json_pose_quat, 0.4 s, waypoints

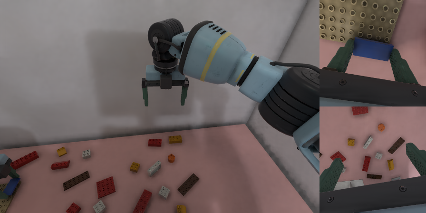R 590 -33 313, 0 0 -100, 0 -100 0, 110. L 457 544 39, 1 -1 -100, 100 10 1, 63. Base. Camera 174 -3 633, 77 -3 -63, -3 -100 0
{"right": {"position": [0.590, -0.033, 0.313], "rotation": [0.000, 1.000, 0.000, -0.002], "gripper": 0.110}, "left": {"position": [0.457, 0.544, 0.039], "rotation": [0.004, 0.672, 0.741, 0.000], "gripper": 0.063}, "base": [0.000, 0.000, 0.000]}

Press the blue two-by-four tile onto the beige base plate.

{"right": {"position": [0.591, -0.034, 0.313]}, "left": {"position": [0.454, 0.556, 0.034], "rotation": [0.002, 0.663, 0.749, 0.003], "gripper": 0.053}}
